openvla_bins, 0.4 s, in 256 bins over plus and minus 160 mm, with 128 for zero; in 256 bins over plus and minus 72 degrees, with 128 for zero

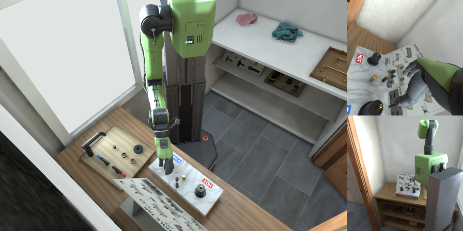R -33 220 1034, -8 77 63, 24 63 -74, 69, tips 15 5 124, 24 88 126, 6 89 125, -10 40 66. Camera 1160, -3 -61 -79

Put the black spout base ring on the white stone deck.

85 109 184 109 109 127 184 128 128 128 128 128 128 128 128 128 128 128 128
